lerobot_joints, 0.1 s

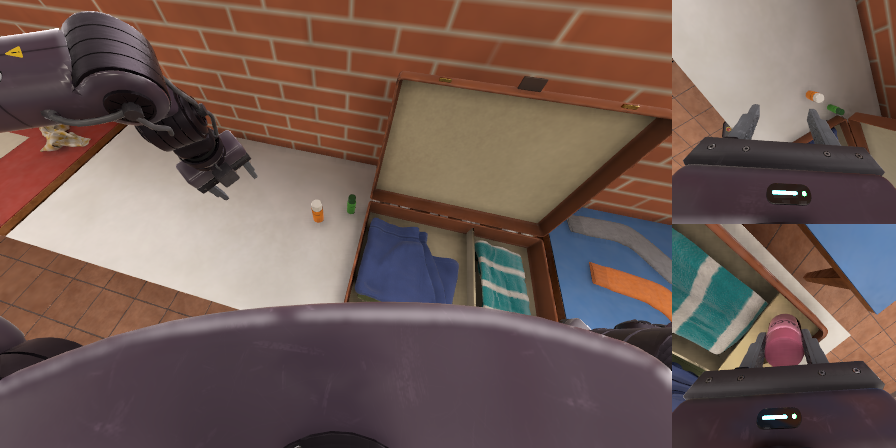R joints 92 130 -130 102 -52 -9 -58, 99 -566 84, 0 0 -100, -88 -47 0, 49. L joints 125 53 -116 125 -75 4 18, 452 204 357, 27 -1 -96, 60 -78 17, 69. Torso joints 840. Base. Camera 118 -5 753, 49 -2 -87, -4 -100 0
{"right_j1.pos": 92.3, "right_j2.pos": 129.8, "right_j3.pos": -129.8, "right_j4.pos": 102.0, "right_j5.pos": -52.5, "right_j6.pos": -8.8, "right_j7.pos": -58.3, "right_grip.pos": 44, "left_j1.pos": 124.8, "left_j2.pos": 53.5, "left_j3.pos": -115.5, "left_j4.pos": 124.6, "left_j5.pos": -75.0, "left_j6.pos": 4.0, "left_j7.pos": 18.1, "left_grip.pos": 63, "t1.pos": 840.3, "forward.pos": 0.0, "left.pos": 0.0, "turn_left.pos": 0.0}

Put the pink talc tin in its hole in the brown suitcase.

{"right_j1.pos": 92.8, "right_j2.pos": 129.3, "right_j3.pos": -131.0, "right_j4.pos": 101.3, "right_j5.pos": -51.6, "right_j6.pos": -8.8, "right_j7.pos": -58.5, "right_grip.pos": 40, "left_j1.pos": 124.8, "left_j2.pos": 53.5, "left_j3.pos": -115.5, "left_j4.pos": 124.6, "left_j5.pos": -75.0, "left_j6.pos": 4.0, "left_j7.pos": 18.1, "left_grip.pos": 63, "t1.pos": 840.4, "forward.pos": 0.0, "left.pos": 0.0, "turn_left.pos": 0.0}
